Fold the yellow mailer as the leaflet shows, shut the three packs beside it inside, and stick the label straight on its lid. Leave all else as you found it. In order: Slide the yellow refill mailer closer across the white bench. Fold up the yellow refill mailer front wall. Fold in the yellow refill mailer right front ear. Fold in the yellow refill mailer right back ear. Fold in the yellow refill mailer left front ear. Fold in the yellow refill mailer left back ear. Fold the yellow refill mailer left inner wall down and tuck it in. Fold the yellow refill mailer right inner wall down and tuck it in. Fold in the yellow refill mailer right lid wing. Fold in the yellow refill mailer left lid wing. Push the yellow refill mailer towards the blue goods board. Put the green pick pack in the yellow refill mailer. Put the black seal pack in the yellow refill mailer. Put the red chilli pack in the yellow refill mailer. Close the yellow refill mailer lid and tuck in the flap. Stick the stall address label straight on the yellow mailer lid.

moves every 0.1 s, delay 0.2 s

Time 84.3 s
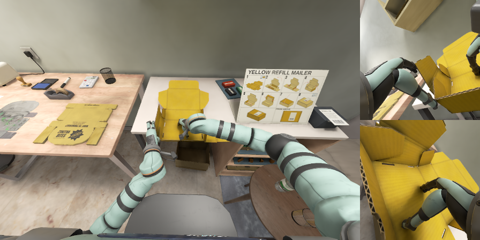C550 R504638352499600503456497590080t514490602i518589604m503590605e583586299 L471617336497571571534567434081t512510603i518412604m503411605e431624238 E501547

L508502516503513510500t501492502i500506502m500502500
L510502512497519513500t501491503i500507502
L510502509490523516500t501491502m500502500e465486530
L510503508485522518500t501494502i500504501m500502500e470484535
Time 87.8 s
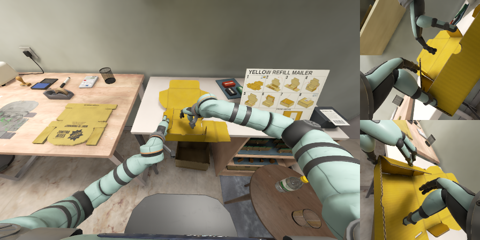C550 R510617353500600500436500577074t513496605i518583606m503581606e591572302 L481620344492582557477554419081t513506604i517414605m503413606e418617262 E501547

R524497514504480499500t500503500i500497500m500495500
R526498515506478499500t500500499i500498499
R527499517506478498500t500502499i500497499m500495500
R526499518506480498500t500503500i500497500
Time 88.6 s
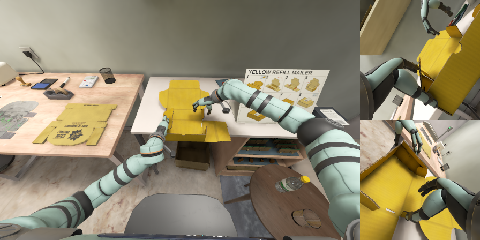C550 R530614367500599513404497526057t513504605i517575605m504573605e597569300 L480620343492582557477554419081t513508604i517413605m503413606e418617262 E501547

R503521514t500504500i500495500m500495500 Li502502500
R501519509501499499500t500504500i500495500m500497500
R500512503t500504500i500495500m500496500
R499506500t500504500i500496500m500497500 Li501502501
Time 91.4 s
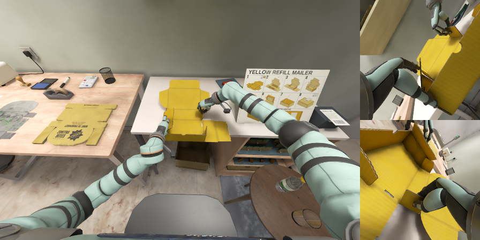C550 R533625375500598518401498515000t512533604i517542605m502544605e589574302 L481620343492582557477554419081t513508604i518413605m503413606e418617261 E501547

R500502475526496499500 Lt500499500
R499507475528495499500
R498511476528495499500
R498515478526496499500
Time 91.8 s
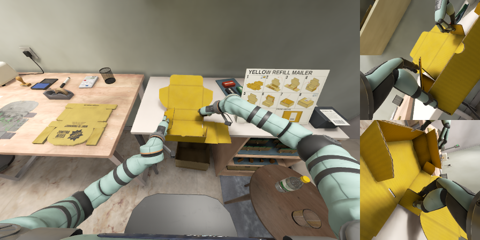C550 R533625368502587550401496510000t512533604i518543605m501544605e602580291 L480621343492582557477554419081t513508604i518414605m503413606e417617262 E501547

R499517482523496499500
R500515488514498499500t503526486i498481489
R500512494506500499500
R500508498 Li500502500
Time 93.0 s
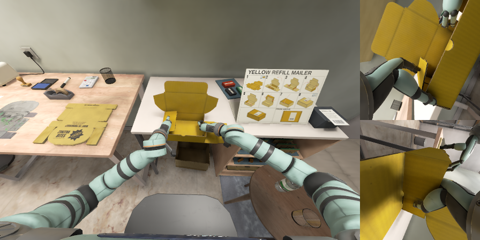C550 R532631359498555583400495501000t511534604i518543605m501543604e606597272 L482623344482586547464538415075t512503605i516418606m503414605e421616268 E501547

L501498499492499503500t501498501
L500498498493498501500t500504500i502495499m500499500e511501504
L500497497494498501500t500509498i502493498m500497500
L499496497493500503500
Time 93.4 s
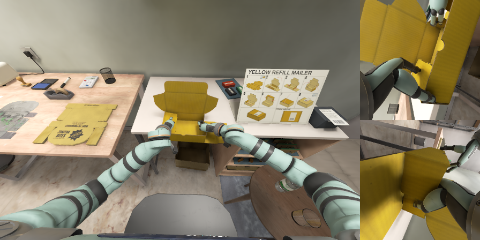C550 R532631359498555583400495501000t511534604i518543605m501543604e606597271 L483624344473590535459522412070t513500606i516419607m503415605e427616271 E501547

L497493500490508510500t500507498i501494498m500496500
L494492504488518516500t500503499m500498500
L491495507494528512500i501496499
R500504501 L488499508501534504500i501499500m500501500
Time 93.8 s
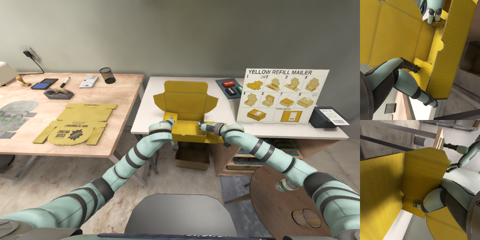C550 R532631359498555583400495501000t511534604i518543605m501543604e606597271 L482622343468591525455508411081t513508604i517413605m503412606e431615274 E501547

Rt505526487i498480489m503490495 L488502508505532498500
L491503508506527495500t500497501i501503501m500502500
L494503507505521494500t500495502m500500499
R501504501499500500500 L497502506503516493500t500488502i500506502m500502500
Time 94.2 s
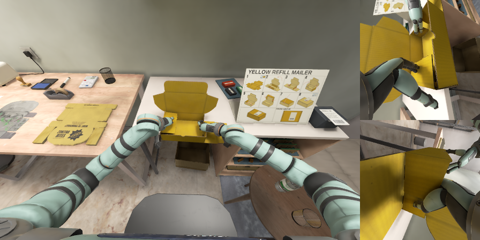C550 R532631358498555583400495501000t511534604i518543605m501543604e606597271 L479621347472588538420501440081t513510603i517410604m503412606e415608279 E501547

L499502506501513493500t500479502i500511503m500505501
L499502506500512493500t500478501i500512503m500506501
L499502505499511493500t501476499i500515503m500508501
L499501504499509494500t501480497i500515502m500508500
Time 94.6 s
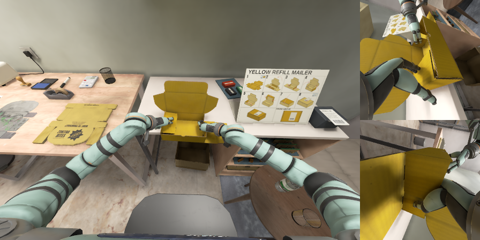C550 R532631358498555583400495501000t511534604i517543605m501543604e606597271 L478622350492588548408512464072t513499606i517416606m503414605e404603278 E501547

L499501503500506496500t501484496i500517500m500513499
Lt499519499i501498497m500504499
Lt499530498i501489496m500495500
Lt499532497i501485495m500492500
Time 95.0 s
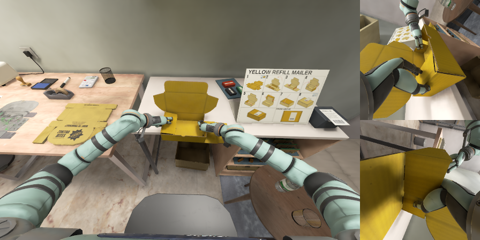C550 R532631358498555583400495501000t511534604i517543605m501543604e607597271 L478623352506588547405519477037t514477605i517430608m504425606e400599279 E501547

Lt500514498i501489496
Lt500501500i501493498
R501504501 Li501497499
Lt500497501i501499501
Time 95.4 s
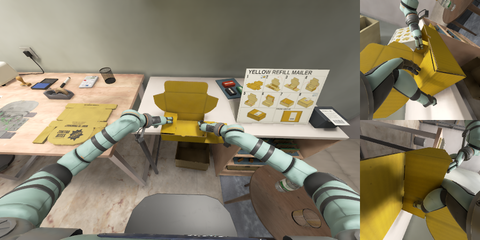C550 R532631358498555583400495501000t511534604i517543605m501543604e606597271 L478623352507588547405520477074t513506603i518418603m503421606e400599279 E501547

L500499500501501500500t500496501i500505502m500502500
L501499503504510497500t500494501i500510503m500501500
L501498507506519494500t500489501i499516502m500503500
Ri499479489m503489494 L500498508507519494500t501481500i500519501m500506500
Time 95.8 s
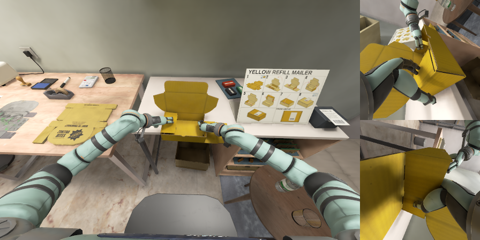C550 R532631358498555583400495501000t511534604i517543605m501543604e607597271 L479623352507588548405520478072t512502605i518415603m503420606e400599279 E501547

L501498508506515496500t501480499i500518500m500507500
L504501505504509501500t501477496i500519498m500510499
Rm501491496 L505505502503503506500t499507499i500497500m500504500
L505508502503500508500t499511499i500492500
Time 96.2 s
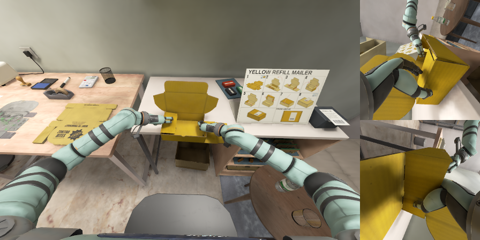C550 R532631358498555583400495501000t511534604i517543605m503543604e607597271 L480622355527582551404528505043t513485605i517433605m504426606e397594282 E501547

L505511504504499509500t500509499i501492500m500501500
L503512504505499510500t500504500i501497500m500502500
L501511504505499509500t500496500i501499500m500503500
L500510504504499508500i500503501m500501500
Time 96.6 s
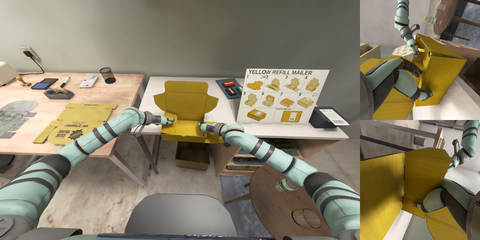C550 R532631358498555583400495501000t511534604i516543605m503543605e607597271 L481626356520581555402518508048t512491604i517429605m504430605e400594285 E501547

L499508505502499508500t501491500i500506500m500501500
L498507505499500507500i500507500m500501500
L498506504497500505500t500494500i500507500m500502500
L498505503497500503500t500495500i500506500m500503500
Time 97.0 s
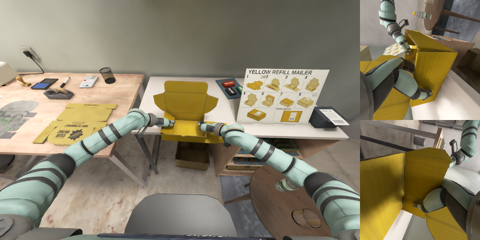C550 R532631358498555583400495501000t511534604i516543605m503543605e607597271 L481630358509580559400505508043t513487604i517429605m504433605e402595286 E501547

L499503502498500502500i500506500
L498503501t500494499i500506499m500503499
L498502501500500501500t500493498i500507499m500504499
L498501500502500501500t501492498i500507499m500504499
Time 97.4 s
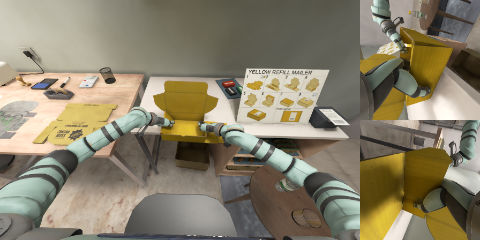C550 R532631358498555583400495501000t511534604i516543605m503543605e607597271 L480633360505582556400500508034t513482604i517434605m504435605e403593289 E501547

L498500500503500501500t501492499i500507500m500504500
L499500500503500501500t501492499i500507500m500503500
L499500500502500500500t501491498i500508499m500503500
L499499500501500498500t501489497i500509498m500504499
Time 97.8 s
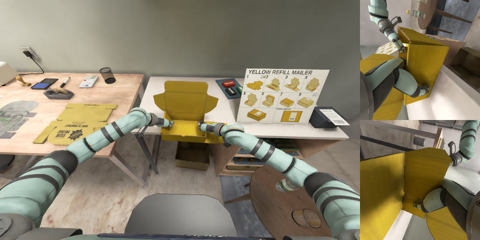C550 R532631358498555583400495501000t511534604i516543605m503543605e607597271 L479633360503581558400498508026t513477603i518438605m504440604e403594288 E501547

L498499500501500495500t501488497i500509498m500504499
L497499500500500491500t501491498
L496498500499500487500t502488497i499510498m500504500
L496497500499500485500t502487496i499512497m500505499
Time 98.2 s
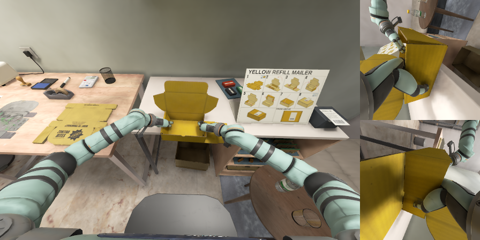C550 R532631358498555583400495501000t511534604i516543605m503543605e607597271 L479633360506580560400502508020t513474603i518441605m504443604e402594286 E501547

Rt506526487m501491494 L496497500499500486500t502485495i499513496m500506498
L497497501499500490500t503484495i499513497m500508498
L498498500500500494500t503484495i499514496m500509497
Rm500492495 Lt504483494
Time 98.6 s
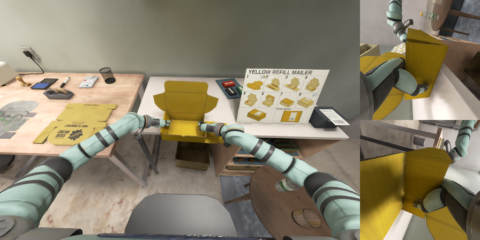C550 R532631358498555583400495501000t511534604i516543605m504543605e607597271 L478633360522578558403522508017t512472603i518442605m504443605e400596282 E501547

L500498499500500501500i500515495m500510496
L501500499501500511500t504482493
Rt506526487m499492496 L501501499503500520500t504481492i500516495
L501502499503499518500t503484494i499513496m500508497
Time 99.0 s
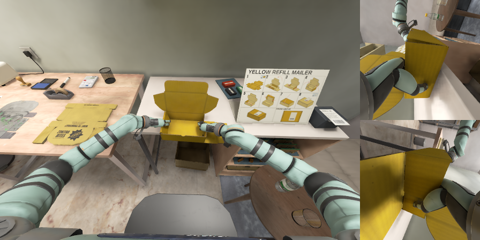C550 R532631358498555583400495501000t511534604i516543605m505543604e607597271 L478633360526577558404526508017t512472603i517443605m503443605e400597281 E501547

L500505500502499512500t503482493i499514495
L499508500500500507500t502479491i499516494m501508497
L498510500t503476489i500517494
Lt503475489
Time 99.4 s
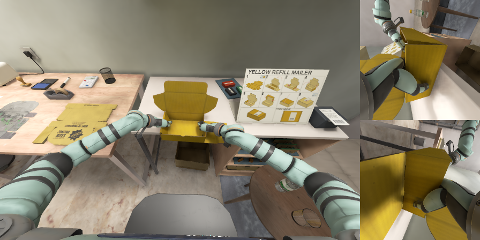C550 R532631359498555583400495501000t511534604i516543605m505543605e606597271 L478633360507578562400503508016t514473604i517443605m503445604e400593286 E501547

Lt503475489
hold
Rt507525487
L497508500499500500500
L497506500498500495500
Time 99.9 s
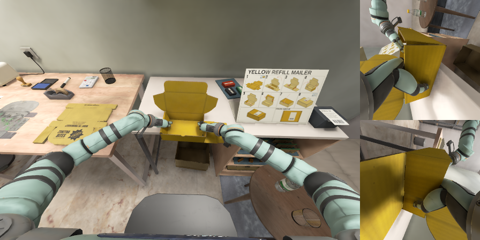C550 R532631359498555583400495501000t511534604i516543605m505543605e606597272 L478634360506578562400501508016t513473604i516444604m503445604e401593287 E501547

L496504500497500489500
L496501501497500486500
L497499501498500485500
L498497500499500489500
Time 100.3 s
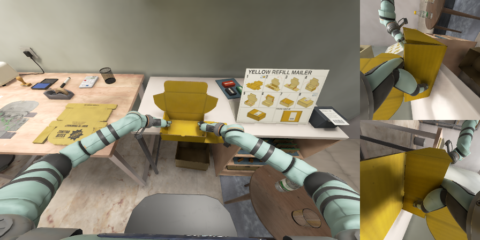C550 R532631359498555583400495501000t512534603i516543605m505543605e606597272 L478633360515579560401513508016t512472603i517443604m504444605e400594285 E501547

L499496500499500494500t504478490i500518494m500510496
L500497500500500497500
hold
L500497499t504481492i498515495
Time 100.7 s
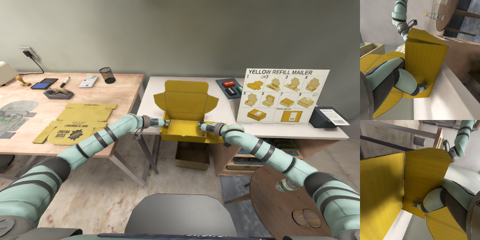C550 R532631358498555583400495501000t512534604i516543605m505543605e607597271 L478633360526577558404527507015t512471603i518444605m504443605e399595282 E501547

Lt504487495i498512496m499508497
hold
L500499499500500501500t505484494i499514496m500509497
Rt508525487i499479488m499491495 L501500499501500510500t505480492i499516494m500510496
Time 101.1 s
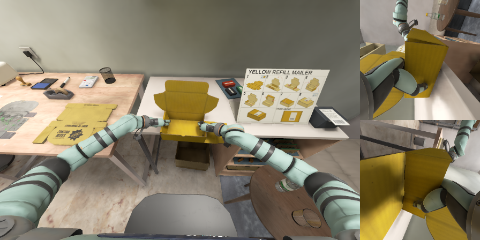C550 R532631358498555583400495501000t512534604i516543605m505543605e607597271 L478632360526577559404527507015t512471603i518444605m504443605e399596282 E501547

L501502499502500518500t505478491i499517494m500511496e502489513
L501503499502500518500t504484494i500512496m500507497
L501505499502500514500t503485495m500506498
L499507500501500508500t503482493i500513496
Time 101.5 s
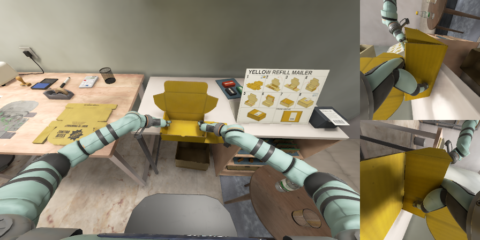C550 R532631358498555583400495501000t512534604i517543605m502543605e607597271 L478633360513579560401510508015t513472603i517445605m503445604e399593285 E501547

L498509500t503478491i500515495m501506498
L498509500t503476489i500516494m501506498
hold
hold
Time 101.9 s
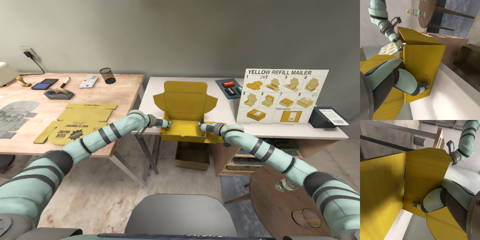C550 R532631359498555583400495501000t512533604i517543605m501543604e606597272 L478634361505578562400500508015t513473604i517445604m503446604e400592288 E501547

L499504500t501487496i500508498m500503499
L500501501t500500501i500500501m500501500
L501500501t500501500i500499500m500499500
L501501500498500501500t500501500i500499500m500498500
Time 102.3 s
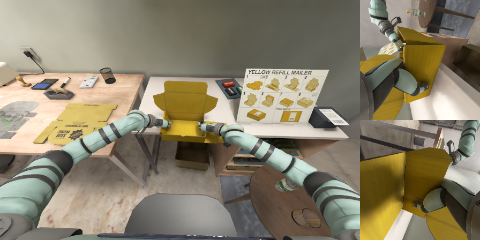C550 R532631359498555583400495501000t512533604i517543605m501543604e606597272 L478634360505578562400500508015t513473604i517445604m503446604e401592288 E501547

L501503500489500502500t500501499i500498500m500497500
L502504499480500503500t500502500i500498500
Rt507526488i498479488m503491495 L503503499476500504500m500498500
L503503499476500504500i501499500m500498501
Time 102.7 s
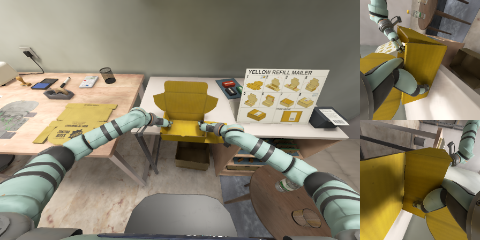C550 R532631359498555583400495501000t512533604i517543605m501543604e607597271 L479635360503585552400499508021t513476604i517442605m503443604e402590290 E501547

L501501499485499503500t501490498i500506499m500502500
Rt506526487m500492496 L500500499495500501500t503478493i500513497m500506499
L500499499t504471488i500518495m500509497
L501499499500500499500
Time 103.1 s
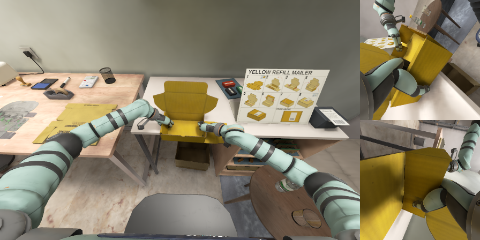C550 R532631358498555583400495501000t513533604i517542605m505543605e606597271 L479637359498596528400496508023t512477604i517442605m503442605e408584298 E501547

L499499499500500494500t504473489i500516495m501508498
L497499500500500489500i499515495
L497499500499500486500
L497498500499500485500m500507497
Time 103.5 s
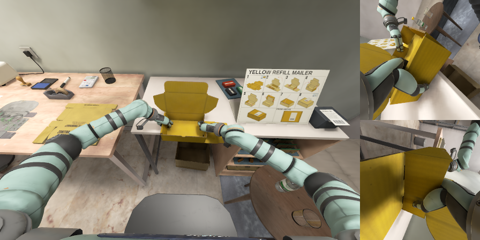C550 R533631358498555583400495501000t512533604i517543605m503543605e607597271 L479637359505596527400502508015t513473603i518445604m504445604e407585297 E501547

L497498500499500484500
L497497500499500484500
L498497500500499488500t503480491i500514495
L499498500500499492500
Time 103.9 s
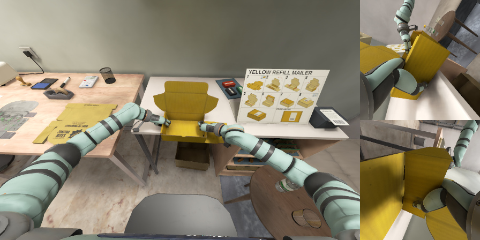C550 R533631358498555583400495501000t512533604i517543605m503543605e607597271 L477636359526593525403525508010t513468602i517447604m504446604e406591292 E501547

hold
L499497499t504479490i499511496
hold
hold
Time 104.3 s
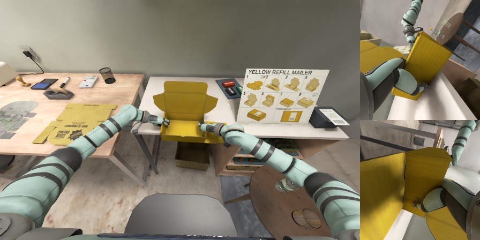C550 R532631358498555583400495501000t512533604i517542605m503543605e606597271 L477636359533591525406532506010t512470603i518448604m504447604e406594290 E501547

Lt502489496i499505498m500503499
Lt500500501i501500500m500501500
L500498499501501503500t500501500i501499500m500499500
L501499498501501512500t500501500i501499500m500498500
L504500497501500519500
L505500497502500522500
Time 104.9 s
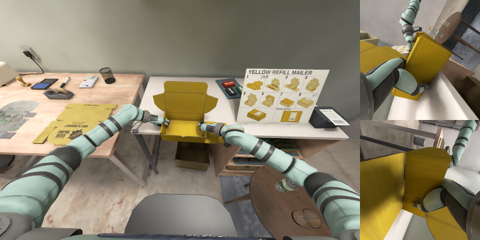C550 R532631358498555583400495501000t512533604i517542605m503543605e607597271 L477636359528593525404527507014t512472603i519447604m504446604e406593290 E501547

L504500498502500517500t501503501i499496501m500503501
L502499499501499508500t501503501
Rt507526487m501491495 Lt501503501m500504501
Lm500505500
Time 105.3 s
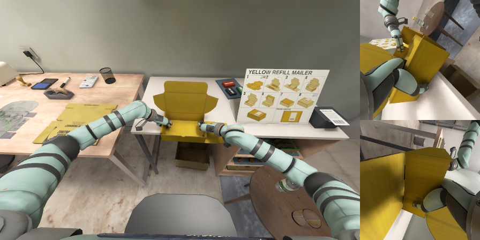C550 R532631358498555583400495501000t512533604i517542605m503543605e606597271 L478637358502596528400500507016t512474604i518445604m504446605e406585296 E501547

Lm500505500
Lt500495499i500502500m500502499
Lt501484495i499509498m500505497
Lt503474490i499516495m500508495
Lt503474489i499515494m500510495
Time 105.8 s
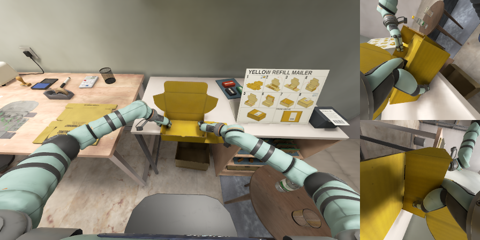C550 R532631358498555583400495501000t512533604i517542605m503543605e606597271 L478637358502596528400500506017t513476604i518443605m504449606e406585297 E501547

Lt503475489i500513495m500512495
L501498500500500497500
L500498500499500493500
L499498500499500490500
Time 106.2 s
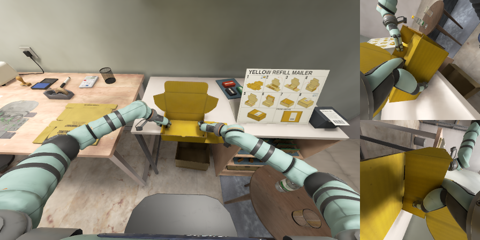C550 R533631358498555583400495501000t512533604i517543605m503542605e607597271 L478637358502596528400500506004t513469603i517452603m503452604e406585297 E501547

L498498500500500489500
L498499500500500491500
L499499500500500495500
hold
